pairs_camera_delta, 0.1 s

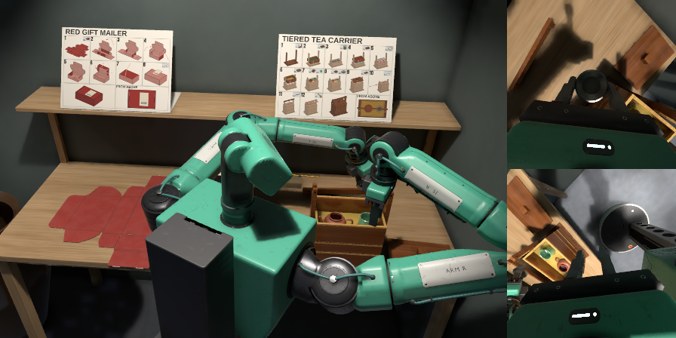R 322 127 1144, 0 83 55, -51 47 -71, 30. L 394 56 1538, 32 72 62, 41 48 -77, 59. Base. Camera 1868, 1 -84 -55

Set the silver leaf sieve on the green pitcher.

R: position x=+0 y=+0 z=+0 rotation rx=+0.0 ry=+0.1 rz=-0.1 | L: position x=-12 y=+2 z=-61 rotation rx=+0.2 ry=+5.2 rz=+3.0 grip=-10 | base forward=+0 left=+0 turn_left=+0.0
